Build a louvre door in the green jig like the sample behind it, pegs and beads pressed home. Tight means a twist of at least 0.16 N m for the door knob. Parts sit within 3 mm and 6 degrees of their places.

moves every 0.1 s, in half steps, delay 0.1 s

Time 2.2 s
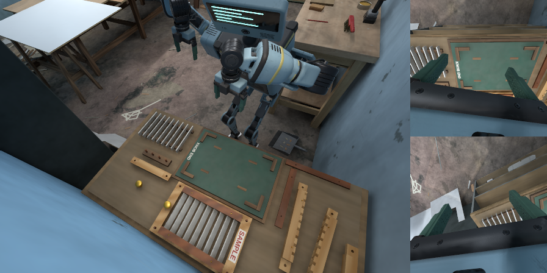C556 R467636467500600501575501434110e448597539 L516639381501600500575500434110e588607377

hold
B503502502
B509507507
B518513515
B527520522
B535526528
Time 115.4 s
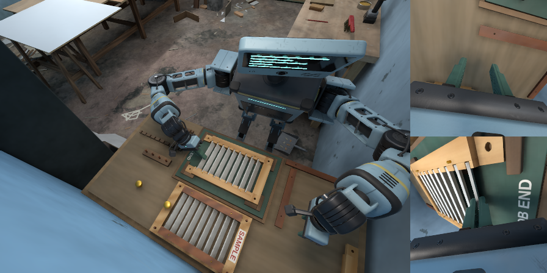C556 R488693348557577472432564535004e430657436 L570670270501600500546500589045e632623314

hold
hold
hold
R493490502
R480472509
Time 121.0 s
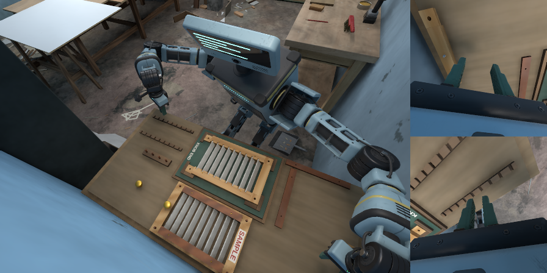C556 R435677407500600501437499578016e421637481 L587674244501600501433500574048e620638310

L583558454498458499500
L557560467498466499500
L528554482498478499500
L511534493498488499500
hold
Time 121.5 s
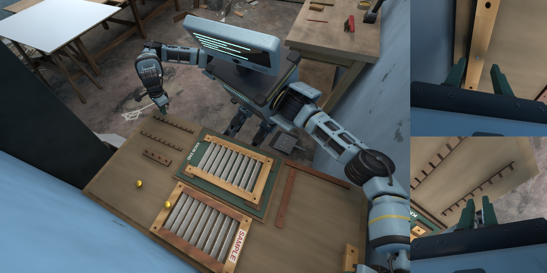C556 R435677407500600501437499578016e421637481 L606689234501600502412500547048e620642309

hold
hold
L498512499
L498524499
L498528499
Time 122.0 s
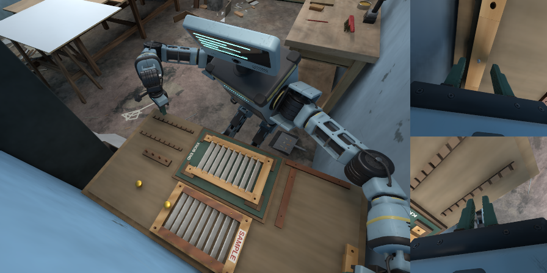C556 R435677407500600501437499578016e421637481 L606691234501600501411501546048e620643309

L500522500
L500512500
hold
hold
hold
L500500500500502500460
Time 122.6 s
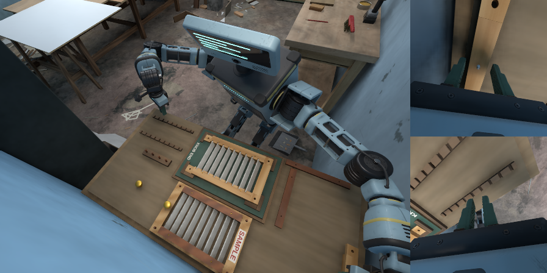C556 R435677407500600501437499578016e421637481 L606696234501600501411501546048e621645309

L500500500500502500460
L500500500500500500460
L500500500500500500466
hold
hold
L500494500
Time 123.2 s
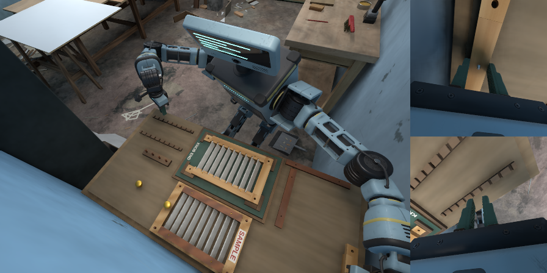C556 R435677407500600501437499578016e421637481 L606696234501600501412501547034e621645309

L500482500
L492466506
L482452519
L461446540
L437448562502500501500
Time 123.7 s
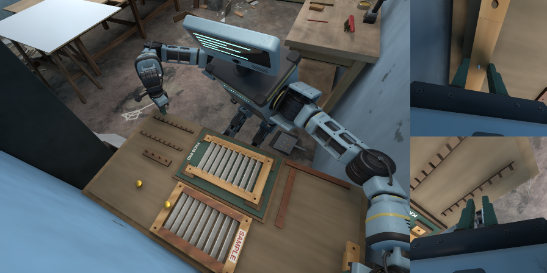C556 R435677407500600501437499578016e421637481 L603688237501600501411501546034e622643310

L419456578
L413466586503500503500
L412474590
L412478590503500503500
L409482591
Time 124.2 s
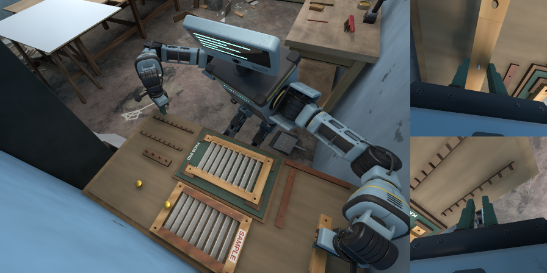C556 R435677407500600501437499578016e421637481 L580677258500600501412500547034e629644313

L409486591503500503500
L407490592
L407492592503500503500e469478487
L407494592504500501500e463476485
L407496592504500501500e454474483
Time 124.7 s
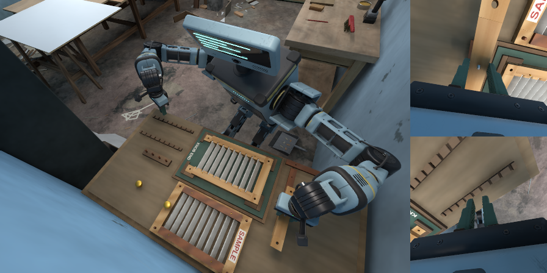C556 R435677407500600501437499578016e421637481 L556674282499600502411498546034e625642311

L406500591505500504500e444472482
L406500594e439472483
L406500594e430470484
L407502592503500503500e423470486
L409504591e417466490
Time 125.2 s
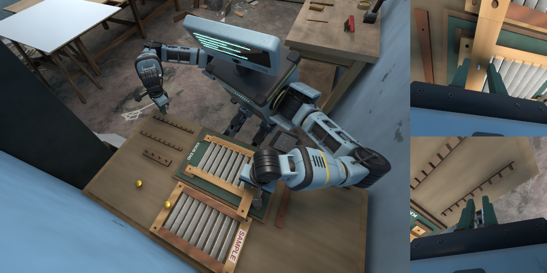C556 R435677407500600501437499578016e421637481 L530674306497600503412496546034e610634306

L409506591504500501500
L409508591
L409510591503500503500
L409512591e396480512
L410516589e394478521
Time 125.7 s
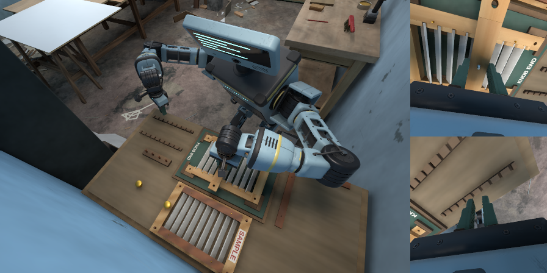C556 R435677407500600501437499578016e421637481 L506676330496600505412494546034e584627305

L411520587502502501500e394486526
L411526587503502503500e395496532
L426534573e412504531
L448538550
L471530528
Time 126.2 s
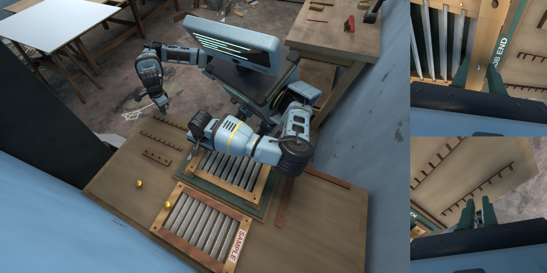C556 R434677407500600501437499578016e421637481 L483683352495600506412493547034e556624312

L488516511
hold
L500500500
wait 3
L501498498
hold
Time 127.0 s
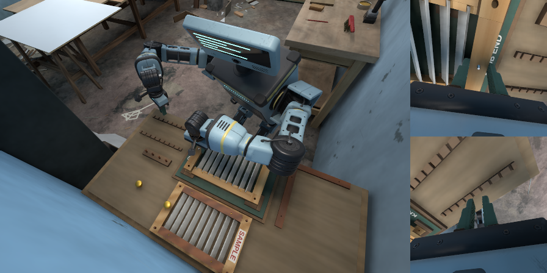C556 R435677407500600501437499578016e421637481 L481686354494600506412492547034e551626314

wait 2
L500502500
L502506501
L502510501500498500500
L500510500
L498506499
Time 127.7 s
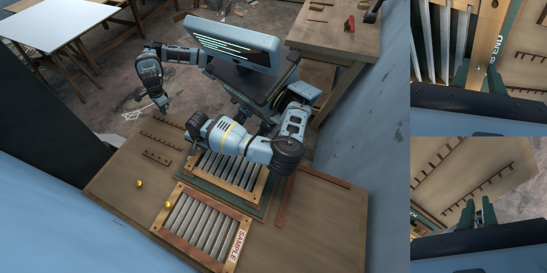C556 R435677407500600501437499578016e421637481 L481687355494600506412492546034e551626314

L500502497
L500502497499500502500
L498504499497500503500
L501502498495500503500
L504500498
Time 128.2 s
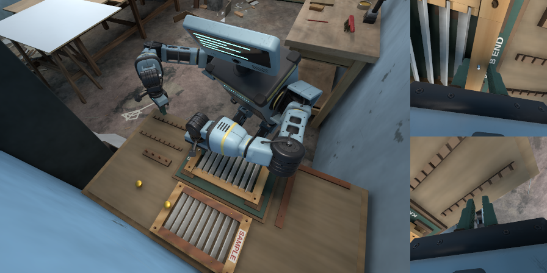C556 R435677407500600501437499578016e421637481 L481688354493600505412492546034e551627314

L504500498498500496500
L503502500495500488500
L502506501492500485500
L502508501
L500508500
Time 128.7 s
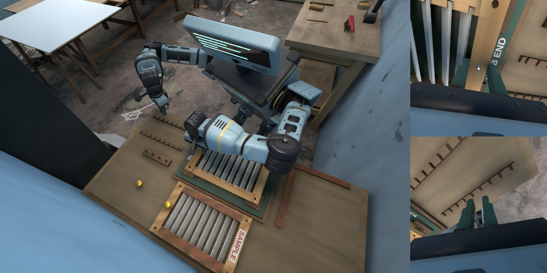C556 R435677407500600501437499578016e421637481 L481689354499600500411499547034e548625316

L499506502
L499504502
hold
L500500500
L500500500
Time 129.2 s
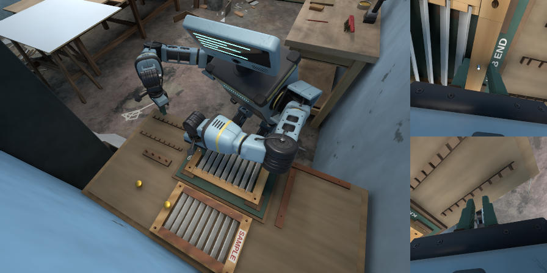C556 R435677407500600501437499578016e421637481 L481690354500600500412500547034e547626316

hold
L500500500500500500510
L500500500500500500504
L500492500
L500478500
L488466498
L471466494
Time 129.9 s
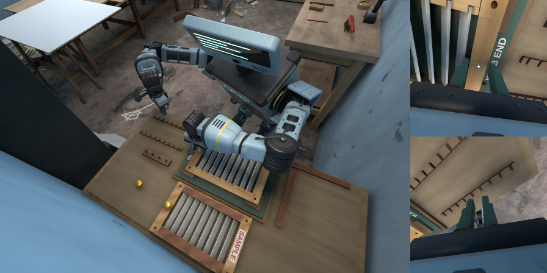C556 R435677407500600501437499578016e421637481 L481688354500600500412500547038e547625316

L444474489
L418482483
L403492482
L399500481
L400508479
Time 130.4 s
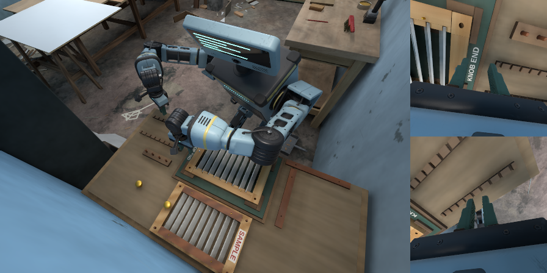C556 R435677407500600501437499578016e421637481 L464682351501600500412500547038e536625324

L407518480
L422524484
L446530489
L470528493
L487516497
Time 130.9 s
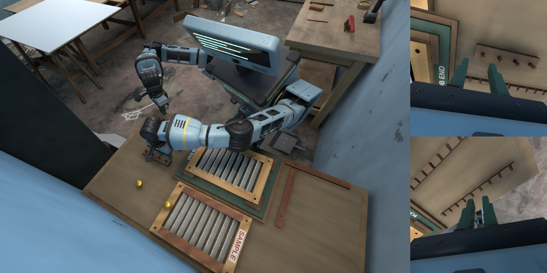C556 R435677407500600501437499578016e421637481 L443687346501600500412501547038e519634340

hold
hold
L501500498500500500482
hold
hold
hold
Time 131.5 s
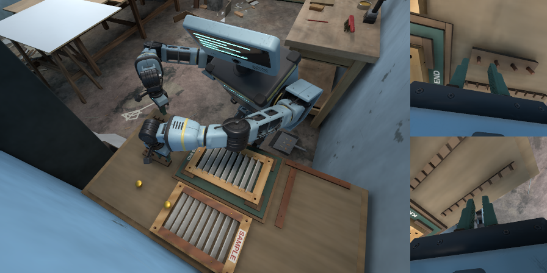C556 R435677407500600501437499578016e421637481 L441689345500600500412500547038e518635341

hold
hold
L500502500
L498510499
L498520499
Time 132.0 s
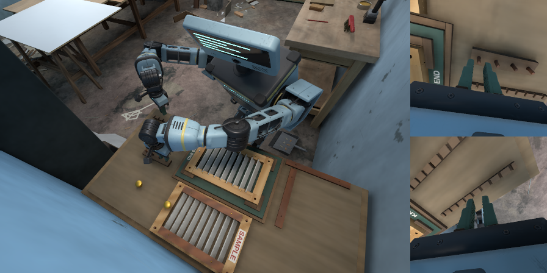C556 R435677407500600501437499578016e421637481 L441689346500600500412500547020e518635341

L500524500498500499500
L500522500
L500514500
hold
hold
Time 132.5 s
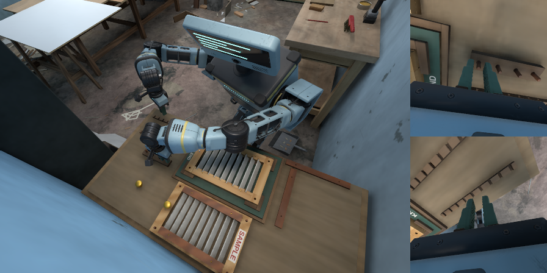C556 R435677407500600501437499578016e421637481 L441694345501600499412501547020e517638341

hold
L500500500500500500480
hold
hold
hold
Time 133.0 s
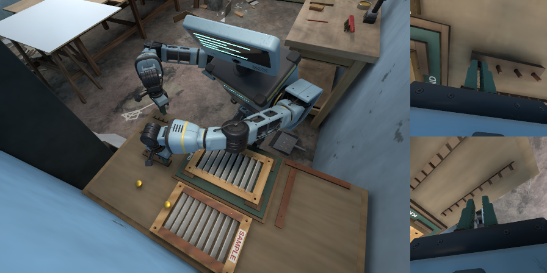C556 R435677407500600501437499578016e421637481 L441694345501600499412501547006e517638341

L500492500
L500472500
L508454496
L529442487
L557442472e552448447
L587452458e581450422
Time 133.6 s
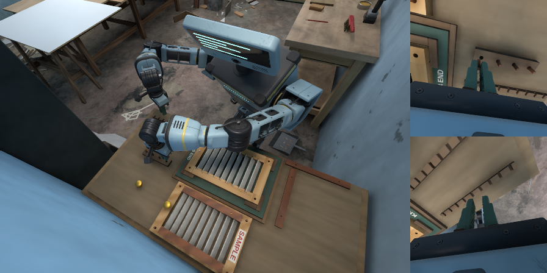C556 R435677407500600501437499578016e421637481 L443685344501600499412501547006e520633339

L605464449
L613474446
L616482446
L617488444
L617492444
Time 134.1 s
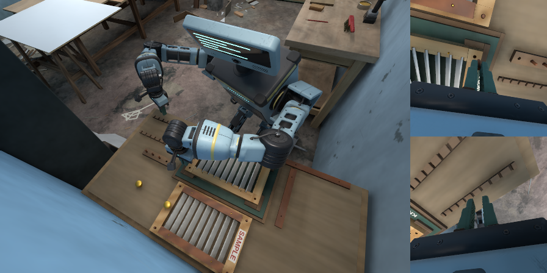C556 R435677407500600501437499578016e421637481 L471676331500600499412501547006e546623317

L616496446
L614498444500500500500e619508464
L616500443e618510474
L617504444e618520481
L617508444e617530488
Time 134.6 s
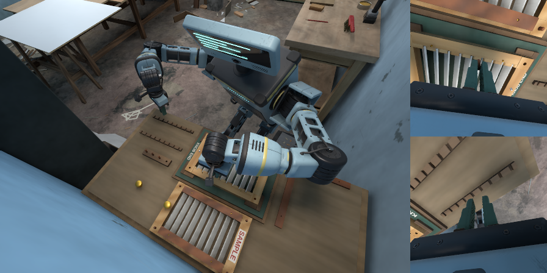C556 R435677407500600501437499578016e421637481 L503675317500600499411500547006e579625306

L614514444e615534497
L611518445e610536506
L599524453
L574528465
L545528478
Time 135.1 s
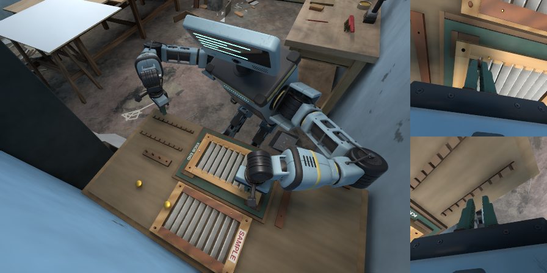C556 R435677407500600501437499578016e421637481 L533679303500600500412500547006e609634306

L519516490
L504504498
hold
hold
L498500499
L497504495
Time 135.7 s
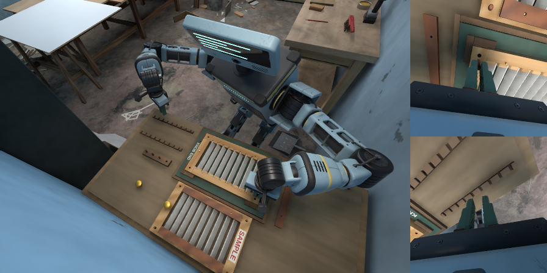C556 R435677407500600501437499578016e421637481 L539682300500600499412501547006e615638307

L496506492
L495506491
L495508493
L498510499
L500510500
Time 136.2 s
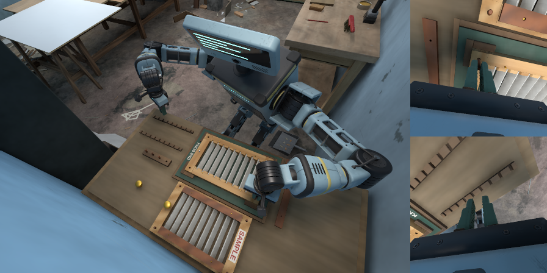C556 R435677407500600501437499578016e421637481 L538684298501600500412501547006e614638307

L500510500
L500510500
L500510500
L500510500
L500510500
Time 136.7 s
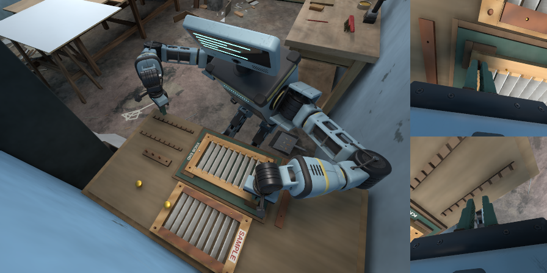C556 R435677407500600501437499578016e421637481 L538687298501600500412501547006e614639307

L500510500
L500510500
L500508500
hold
hold
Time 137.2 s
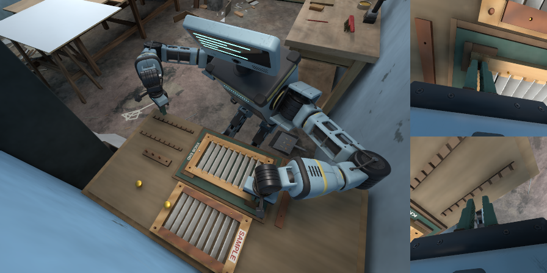C556 R435677407500600501437499578016e421637481 L538689298500600499412501547006e614640307

L500500500500500500510
L500500500500500500509
hold
hold
hold
L500488500
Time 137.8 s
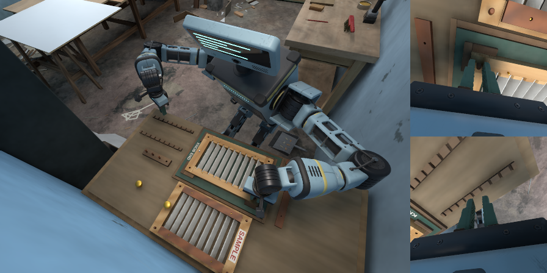C556 R435677407500600501437499578016e421637481 L538689298500600499412501547015e614640307

L500476500
L500480500
L500492500
hold
hold
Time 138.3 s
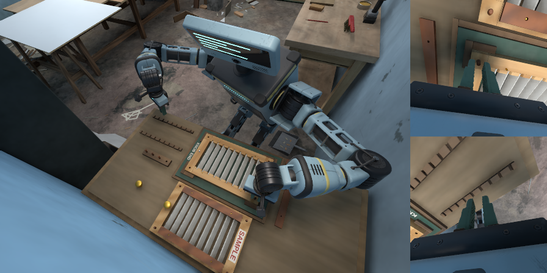C556 R435677407500600501437499578016e421637481 L538686298500600499412501547015e614639307

L500500500500500500485
hold
hold
hold
L500502500
L500506500
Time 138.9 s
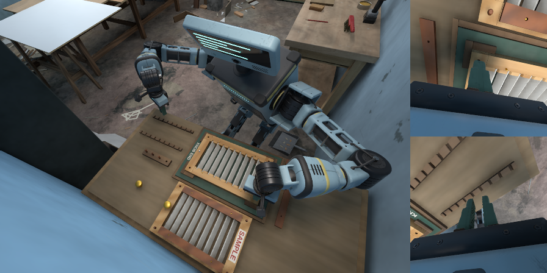C556 R435677407500600501437499578016e421637481 L538686298500600499412501547000e614639307

L500512500
L500518500
L500522500
L501530498
L501534498
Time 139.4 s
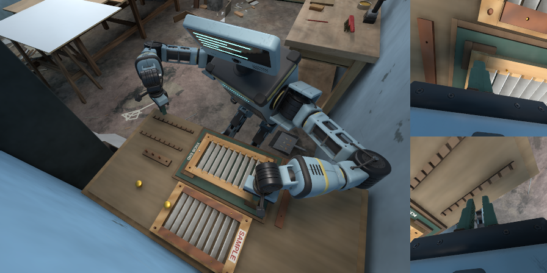C556 R435677407500600500437499578016e421637481 L538687298500600499412500547000e614640307

hold
L501526498e500500500
L501508498e497494500
L501494498e497494500
L500492500
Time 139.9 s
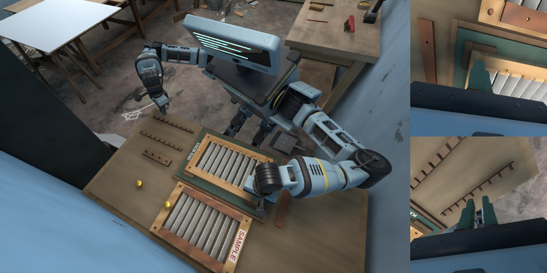C556 R435677407500600501437499578016e421637481 L538687298501600499412501547000e614639307

hold
hold
hold
R499496476500500500504 L498494499500500500520
R498494449 L500486500
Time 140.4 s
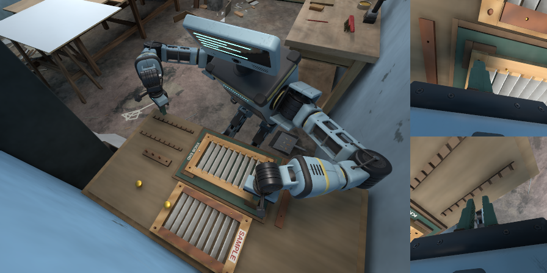C556 R435677406500600501437499578016e421637481 L538686298500600499412501547000e614639307

R496494421 L501476498
R494498401 L501468498
R493502390 L500464500
R493506387 L499468502501500498500
R493512387 L499482502
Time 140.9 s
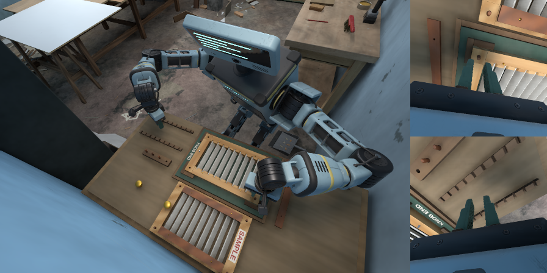C556 R433676382500600501437499578020e423635459 L538678298500600500412501547020e614637307

R493520387 L500494500
R492532394
R493542405
R494548435
R497546466
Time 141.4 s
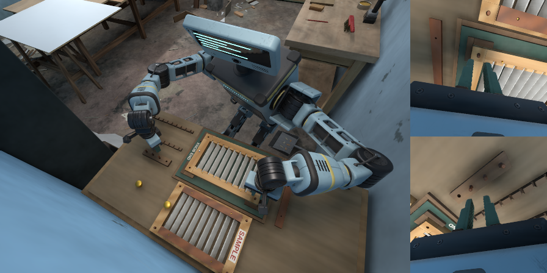C556 R432684354500600501437499578020e435638432 L538677298501600500412501547020e613636307

R497528487
L500500500
hold
hold
R500512497
